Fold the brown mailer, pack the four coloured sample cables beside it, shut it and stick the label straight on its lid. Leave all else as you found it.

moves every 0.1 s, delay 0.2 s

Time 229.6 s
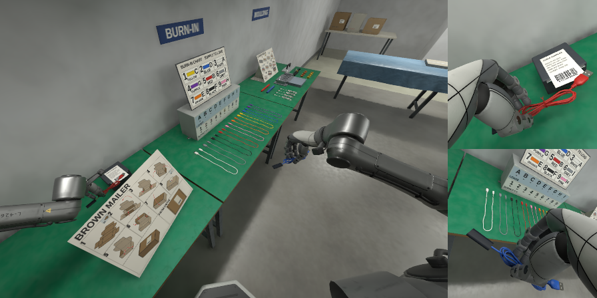C545 R565619357500600500454500589010t515531635i525560635m507554635r489553631e642585275 L358667345512598513587497451015t516465634i525435635m507434635r488438631e348560262 E492545

Rt497516495e499501502 L501445498t501481494e496465488
Rt497516496 L501441498t501481494e497464487
Rt497516496 L501441499t501481494e498465486
Rt497516496 L501441500t501481494
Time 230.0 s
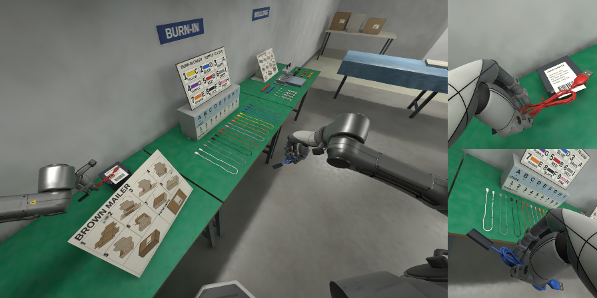C545 R565619357500600500454500589010t515531635i525560635m507554635r489553631e642585275 L358650345511598514587497451015t516465634i525435635m507434635r488438631e347550258 E492545

Rt497516496 L505442500499503500500t501481494
Rt497516496 L511444500499506501500t501481494
Rt497516496 L523451501499512502500t501481494
Rt497516496 L535463502498518503500t501481494
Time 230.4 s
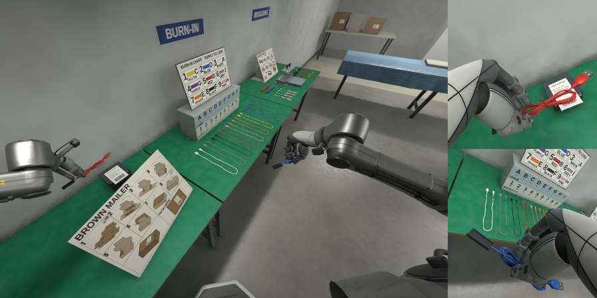C545 R565619357500600500454500589010t515531635i525560635m507554635r489553631e642585275 L360626345512598513586497448015t516465634i525435635m507434635r488438631e346537250 E492545

Rt497516496 L542476503498521504500t501481494
Rt497516496 L544487503498522504500t501481494
Rt497516496 L544493503498523504500t501481494e505497516
Rt497516496 L543495503498523504500t500481494r501503499
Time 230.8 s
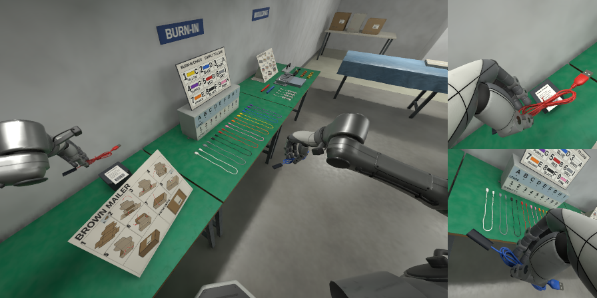C545 R565619357500600500454500589010t515531635i525560635m507554635r489553631e642585276 L374612346509599509569500428015t516465634i525435635m507434635r488438631e346532248 E492545

Rt497516496 L544495503498523504500t500481494
Rt497516496 L544495502498523504500t500481494
Rt497516496 L545495502498523504500t500481494
Rt497517496 L545496502498523503500t500481494
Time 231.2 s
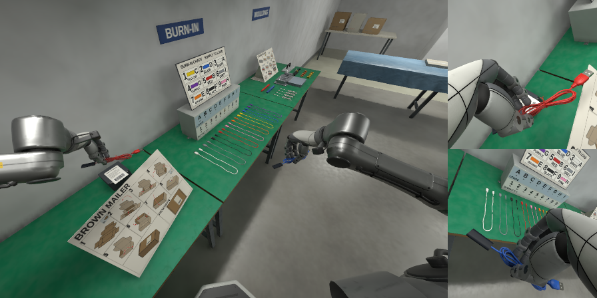C545 R565619357500600500454500589010t515531635i525560635m507554635r489553631e642585276 L393610347504600503541501409015t516465634i525435635m507433635r489439631e348531254 E492545

Rt497517496 L533497501499517502500t500481494
Rt497516495 L515498500t500481494
Rt497516495 Lt500481494
Rt497516495 L499499498t500481494
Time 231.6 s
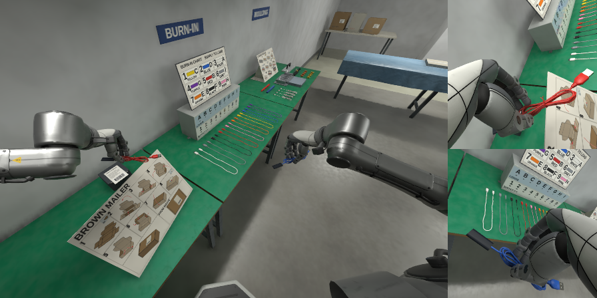C545 R565619357500600500454500589010t515531635i525560635m507554635r489553631e642585275 L408608348499600500514500401015t516465634i525435635m507433635r489439631e350531262 E492545

Rt497516496 Lt500481494
Rt497516496 Lt500481494
Rt497516496 Lt500481494
Rt497517496 Lt501481494e499509501
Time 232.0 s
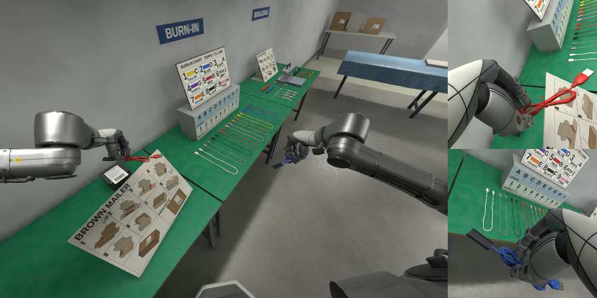C545 R565619357500600500454500589010t515531635i525560635m507554635r489553631e642585276 L409608348500600500514500401015t516465634i525435635m507433635r489439631e350531263 E492545

Rt497517496 Lt501481494e496521499
Rt497516496 Lt501481494e495528498
Rt497516495 Lt501481494e496530498
Rt497516495 Lt501481494e496531498
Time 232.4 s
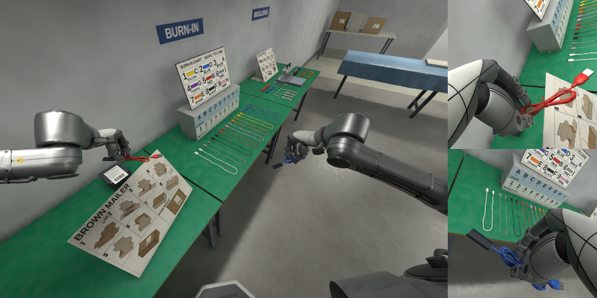C545 R565619357500600500454500589010t515531635i525560635m507554635r489553631e642585275 L409608348500600500514500401015t516465634i525435635m507433635r489439631e349535262 E492545

Rt497516495 Lt501481494e498534499
Rt497516496 Lt501481494e499535501
Rt497516496r500496498 Lt501481494e501538501
Rt497516496 Lt501481494e502548500
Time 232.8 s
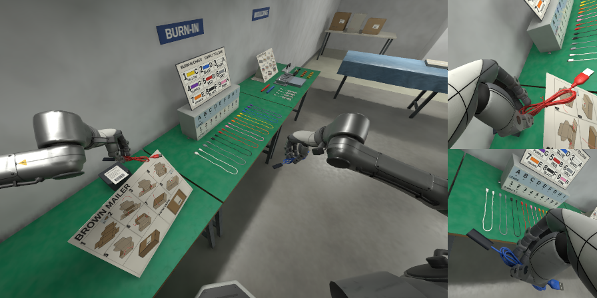C545 R565619357500600500454500589010t515531635i525560635m507554635r489553631e642585275 L409608348500600500515500401015t516465634i525435635m507433635r489440631e348548261 E492545

Rt497517496 L501499499t501481494m499507497e505568501
Rt497517496 Lt501481494e508562500
Rt497517496 L500500499500501501500t501481494e512553504
Rt497516495 Lt501481494e516555505
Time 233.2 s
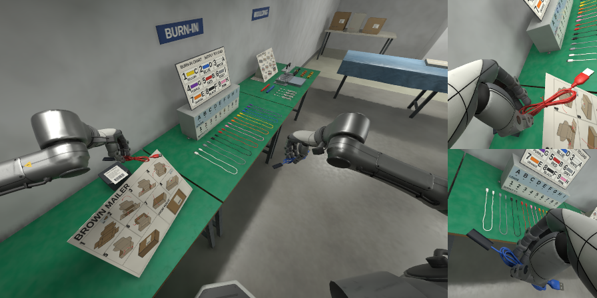C545 R565619357500600500454500589010t515531635i525560635m507554635r489552631e642585275 L409608348500600500514500401015t516465634i525435635m506433635r489440631e348564260 E492545

Rt497516495 Lt501481494r499500500e521555507
Rt497516495 Lt501481494e525554508
Rt497516496 L500500499t501481494e521539508
Rt497516496 Lt500481494e511518505
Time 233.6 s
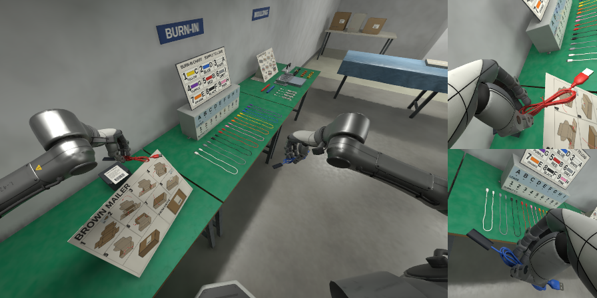C545 R565619357500600500454500589010t515531635i525560635m507554635r489552631e642585275 L409608348500600500514500401015t516465634i525435635m506433635r489440631e354586261 E492545

Rt497516496 Lt500481494
Rt497517496 Lt500481494
Rt497517496 Lt500481494
Rt497517496 Lt500481494
Rt497517496 Lt500481494 B498504505
